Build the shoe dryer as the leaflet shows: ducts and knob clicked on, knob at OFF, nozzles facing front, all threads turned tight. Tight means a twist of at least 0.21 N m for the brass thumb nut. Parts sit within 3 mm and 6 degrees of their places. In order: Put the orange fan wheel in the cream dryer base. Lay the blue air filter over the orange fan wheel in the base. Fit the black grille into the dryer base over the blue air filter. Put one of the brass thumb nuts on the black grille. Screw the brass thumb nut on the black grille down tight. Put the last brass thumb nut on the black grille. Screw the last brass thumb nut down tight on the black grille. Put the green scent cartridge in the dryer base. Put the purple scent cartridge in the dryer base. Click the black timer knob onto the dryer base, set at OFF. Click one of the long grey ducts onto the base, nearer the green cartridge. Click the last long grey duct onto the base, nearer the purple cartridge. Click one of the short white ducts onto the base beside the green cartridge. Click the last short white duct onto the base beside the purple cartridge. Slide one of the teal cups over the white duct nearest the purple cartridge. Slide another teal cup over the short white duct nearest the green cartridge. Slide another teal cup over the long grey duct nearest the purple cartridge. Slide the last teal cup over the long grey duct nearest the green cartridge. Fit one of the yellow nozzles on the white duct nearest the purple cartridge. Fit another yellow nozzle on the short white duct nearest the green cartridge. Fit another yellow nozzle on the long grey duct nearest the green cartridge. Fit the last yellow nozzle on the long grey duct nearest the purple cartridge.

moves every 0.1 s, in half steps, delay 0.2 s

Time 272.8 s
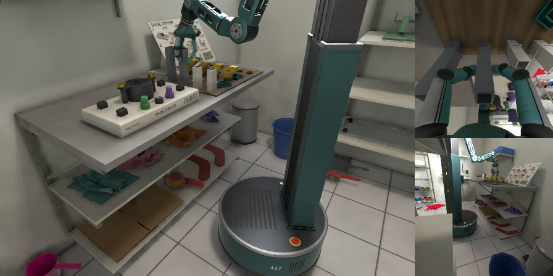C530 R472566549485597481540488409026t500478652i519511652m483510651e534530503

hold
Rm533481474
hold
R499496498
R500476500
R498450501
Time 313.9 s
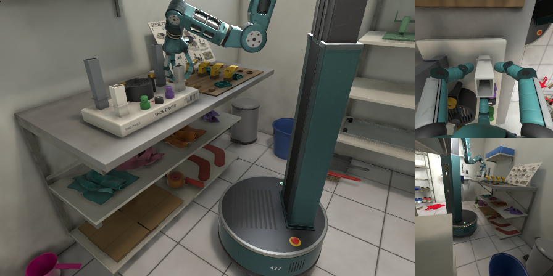C530 R471571499503600503540502408046t500469652i528516652m473516652e540534483

R500428500t500486500i512507500m488507500
R505420505501502498500
R530434533499514498500
R557458565498526501500
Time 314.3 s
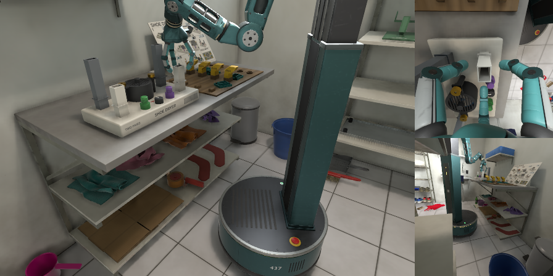C530 R471559500502600503539502408070t500456652i538522653m463522652e536533483

R578486588498534501500
R587506598500536500500
R590516602500538500500
R590518600500540500500
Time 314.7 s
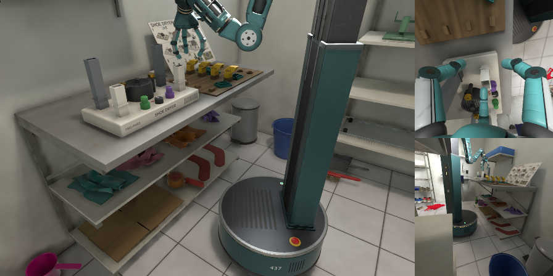C530 R484552514502600502521501402076t500454652i540523652m460523652e537534486

R589518598502540499500
R588518600502538499500
R588518602502538499500
R590518602502540499500
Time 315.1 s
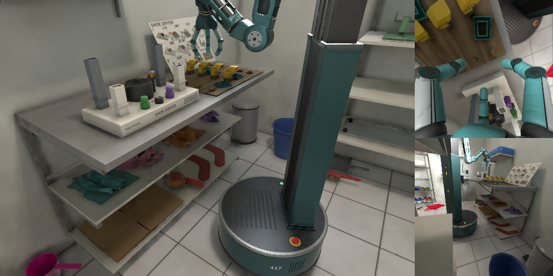C530 R503556535502600500492500400076t500454652i540523652m460523652e547535489

R590518600502540499500
R588520600502538501500
R583534598502536501500
R576552589502534499500
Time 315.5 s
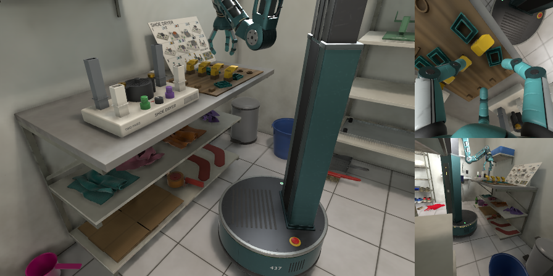C530 R520559554501600499467500406076t500454652i540523652m460523652e549535493

R557580565502526499500
R536598540502516499500
R515592519
R504568505504502499500
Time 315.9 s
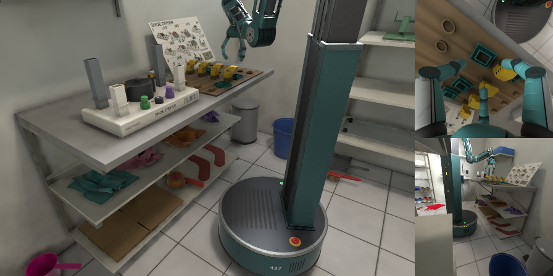C530 R537573573500600499445499417076t500453652i540523652m460523652e550534500

R498538501
hold
hold
hold
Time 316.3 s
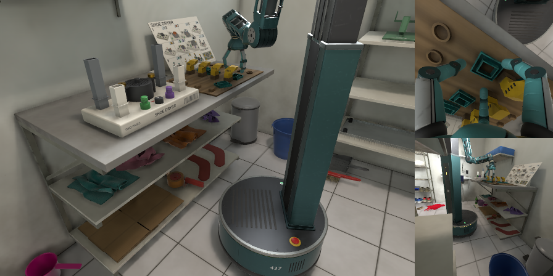C530 R538585574500600500443500418076t500454652i540523652m460523652e551534499

R499520498
R499540498
R500544500
R500534500
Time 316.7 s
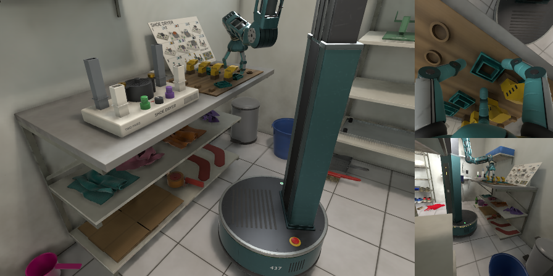C530 R538588574500600500443500418076t500454652i540523652m460523652e552535498

R500520500500502500500
hold
hold
Rt500503500i498499500m502499500
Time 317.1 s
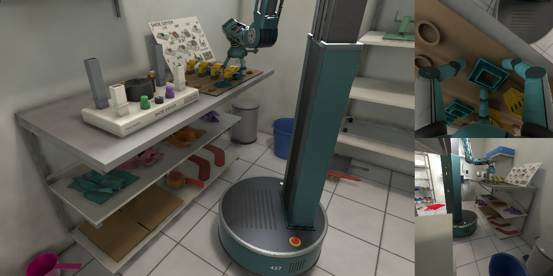C530 R538593574500600500443500418076t500454652i541523652m460523652e552535498

Rt500508500i493496500m507496500
Rt500512500i490494500m510494500
Rt500511500i490494500m510494500
Rt500499500i499499500m501500500
Rt500499499i495497498m505497498
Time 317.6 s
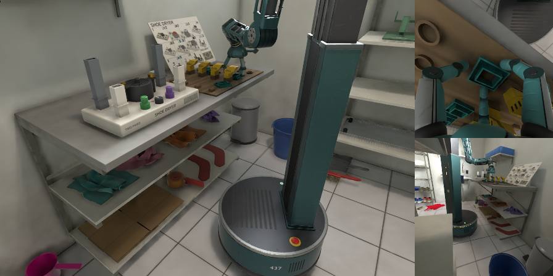C530 R538593574500600500442500418065t500461652i537521652m464521652e552535498

Rt500503498i490494497m510494497
Rt500509498i485491496m514492496
hold
Rm514492496
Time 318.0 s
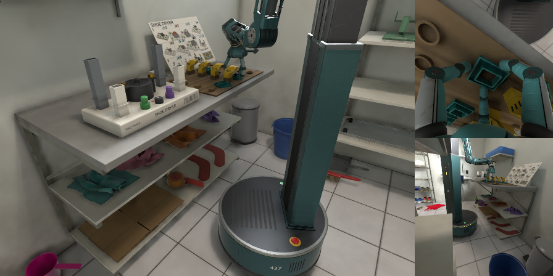C530 R538593574500600500442500418061t500465651i536521652m465520652e552535498

Rt500503499
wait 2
R500478500
R500454500
R501432502
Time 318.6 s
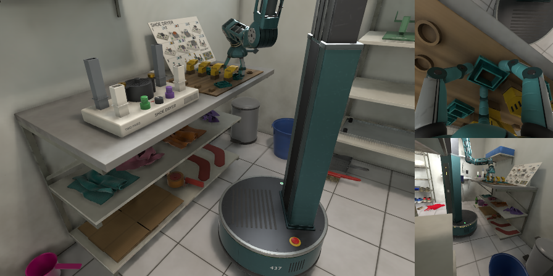C530 R538593574500600500442500418058t500468651i535520652m466520652e552535498

R502416501
R496394501502502501500
R484382500505508509500i486493496
R449394495508520529500i486493496
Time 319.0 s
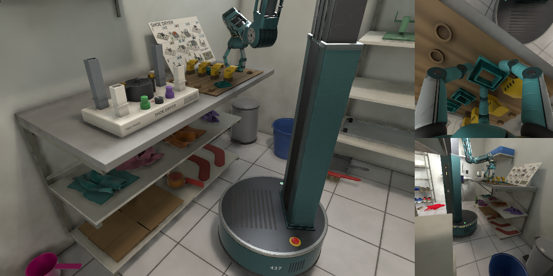C530 R538580574500600500442500418058t500468651i535520652m466520652e551534499

R415418492513532548500i486493496m514493496
R397438489514538558500i486493496m514493496
R394448485511542563500i486493496m514493496
R398454483507544564500i486493496m514493496
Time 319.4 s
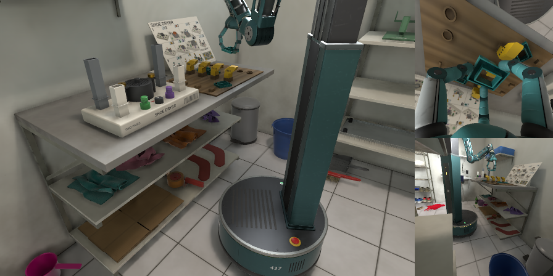C530 R528558574481598509432494427058t500468651i535520652m466520652e549533503

R403454481503546565500i486493496m514493496
R411452479497546565500i486493496m514493496
R418450475493546564500i485493496m514493496
R424450473486544562500i485493496m514493496
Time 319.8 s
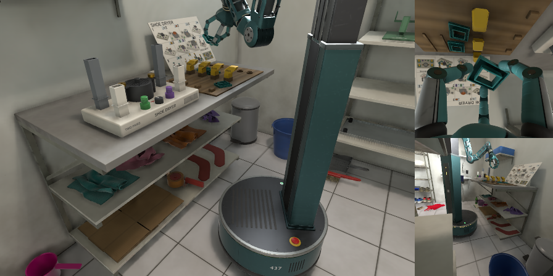C530 R505547571445579528422463450058t500468651i535520652m466520652e548534499

R429452470480544562500i485493496m514493496
R437456466475546559500i485493496m514493496
R442460462470546556500i485493496m514493496
R450466460462544552500i485493496m514493496
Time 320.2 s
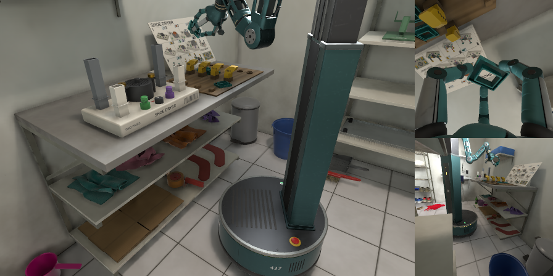C530 R488536565427552544435427480058t500468651i535520652m466520652e548535496

R453474457457544547500i485494496m514493496
R456482454454544544500i485494496m514493496
R458488452449544541500i485494496m514493496
R460494447446544536500i485494496m514493496
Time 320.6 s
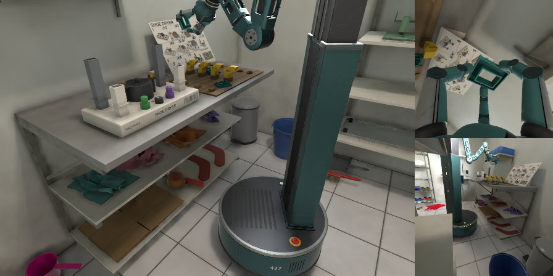C530 R476528557428538558468408520058t500468651i535520652m466520652e547535493

R465502441442542530500i485494496m514493496
R470512436438542523500i485494496m514493496
R473516431436542516500i485494496m514494496
R474522422434540508500i485494496m515494496
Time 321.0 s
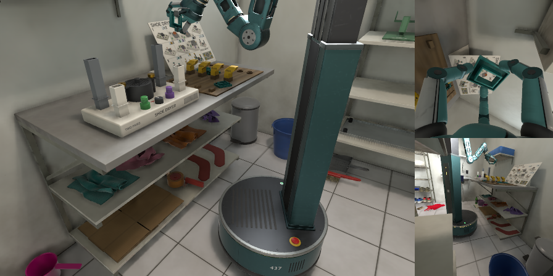C530 R468527545438544565504420559058t500468651i535520652m466520652e543534493

R479526417434540502500i485494496m515494496
R488528410432540496500i485494496m515494496
R494528404433538489500i485494496m515494496
R505536399436536478500i485494496m515494496
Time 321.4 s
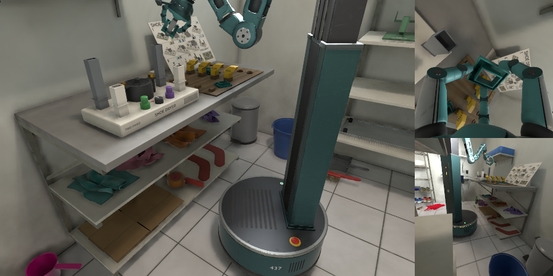C530 R463532528453569555532456584058t500468651i535520652m466520652e536533493

R518544400440534471500i485494496m515494496
R533562416453528463500i485494496m515494496
R541574439467520463500i485494496m515494496
R532572466481510476500i485494496m515494496
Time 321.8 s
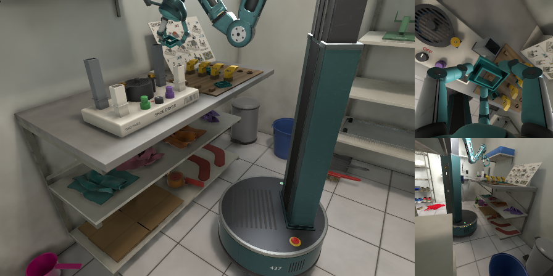C530 R464540506476594526552490585058t500468651i535520652m466520652e531532492

R515556488i485494496m515494496
R504532499499500498500i485495496m515494496
R501510502i485495496m515494496
Ri485495496m515494496
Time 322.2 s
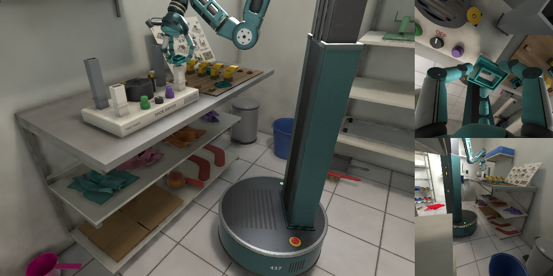C530 R471555497496599512559493581058t500468651i535520652m466520652e536533489

Ri485495496m515494496
R500500500i485495496m515494496
R500504500i485495496m515494496
R499508498500502500500i484495496m515494496
R499510498i484495496m515494496
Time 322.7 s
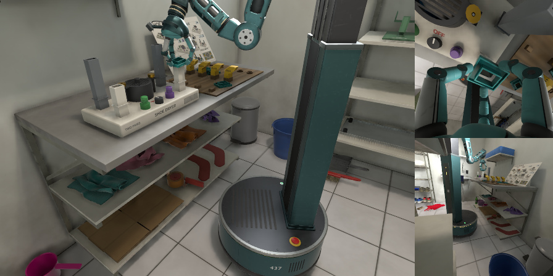C530 R471556497496599512558492581058t500468651i535520652m466520652e537533489

R500508500i484495496m515494496
R499506504i484495496m515494496
R498502509498500501500i484495496m515494496
R498504509494500500500i484495497m515495497
